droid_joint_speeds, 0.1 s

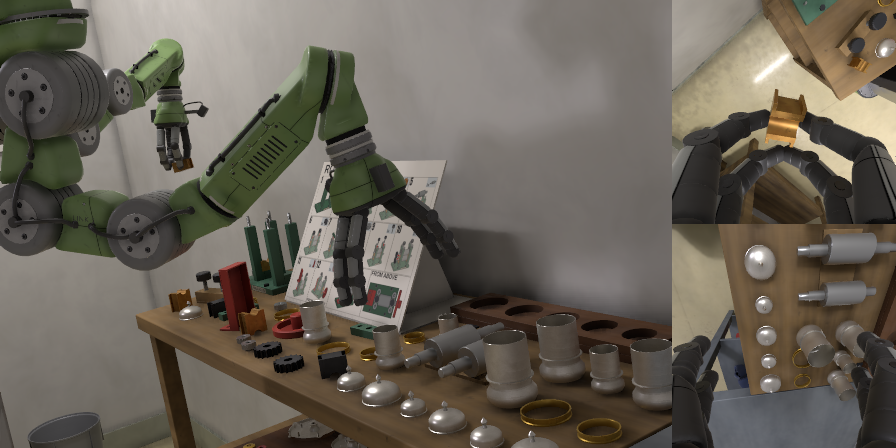R joints 45 -22 86 63 117 152 71, 380 -498 184, 14 -15 -98, 99 1 14, 126, tips 18 -74 147, 18 74 147, -18 74 147, -18 -74 147. L joints 41 71 29 9 61 -155 75, 512 603 299, -14 -2 -99, -61 -79 10, 19, tips 18 17 145, 18 -18 145, -18 -4 145, -18 5 145. Torso joints 711. Base. Camera -191 -1384 430, 48 86 -16, 85 -50 -17

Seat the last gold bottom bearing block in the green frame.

[0.00, 0.02, -0.03, 0.02, -0.02, 0.02, -0.01, 0.00, 0.000, 0.000, 0.000, 0.000, 0.000, 0.000, 0.000, 0.000, 0.000, 0.000, 0.000, 0.000, 0.16, 0.10, -0.15, -0.05, -0.02, -0.08, 0.84, 0.97, 0.000, 0.000, 0.000, 0.000, 0.000, 0.000, 0.000, 0.000, 0.000, 0.000, 0.000, 0.000, 0.001, 0.000, 0.000, 0.00]
